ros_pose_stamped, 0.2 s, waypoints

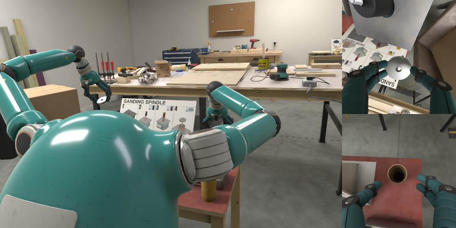R 717 -127 848, 45 5 -89, 11 -99 1, 75, tips 0 -47 145, 12 45 147, -12 46 147. L 549 385 1014, 40 -11 -91, -20 96 -20, 46, tips 0 32 145, 12 -32 147, -12 -31 147. Base. Camera -422 -381 1279, 88 38 -29, 38 -92 -6
right_pose: {position: {x: 0.7168, y: -0.1265, z: 0.8476}, orientation: {x: -0.971, y: -0.055, z: -0.232, w: 0.010}}
right_gripper: {position: 0.0752}
right_thumb: {thumb_x: 0.0000, thumb_y: -0.0468, thumb_z: 0.1453}
right_index: {index_x: 0.0115, index_y: 0.0454, index_z: 0.1467}
right_middle: {middle_x: -0.0115, middle_y: 0.0455, middle_z: 0.1470}
left_pose: {position: {x: 0.5487, y: 0.3854, z: 1.0139}, orientation: {x: -0.117, y: 0.971, z: -0.078, w: 0.195}}
left_gripper: {position: 0.0463}
left_thumb: {thumb_x: 0.0000, thumb_y: 0.0319, thumb_z: 0.1454}
left_index: {index_x: 0.0115, index_y: -0.0316, index_z: 0.1467}
left_middle: {middle_x: -0.0115, middle_y: -0.0314, middle_z: 0.1468}
base: {forward: 0.0000, left: 0.0000, turn_left: 0.000}

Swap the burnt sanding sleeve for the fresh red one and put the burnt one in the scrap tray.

right_pose: {position: {x: 0.7219, y: -0.1248, z: 0.8367}, orientation: {x: -0.971, y: -0.055, z: -0.233, w: 0.010}}
right_gripper: {position: 0.0656}
right_thumb: {thumb_x: 0.0000, thumb_y: -0.0419, thumb_z: 0.1453}
right_index: {index_x: 0.0115, index_y: 0.0404, index_z: 0.1467}
right_middle: {middle_x: -0.0115, middle_y: 0.0415, middle_z: 0.1470}
left_pose: {position: {x: 0.5486, y: 0.3854, z: 1.0140}, orientation: {x: -0.118, y: 0.972, z: -0.078, w: 0.189}}
left_gripper: {position: 0.0314}
left_thumb: {thumb_x: 0.0000, thumb_y: 0.0180, thumb_z: 0.1424}
left_index: {index_x: 0.0115, index_y: -0.0204, index_z: 0.1446}
left_middle: {middle_x: -0.0115, middle_y: -0.0204, middle_z: 0.1448}
base: {forward: 0.0001, left: 0.0003, turn_left: 0.000}
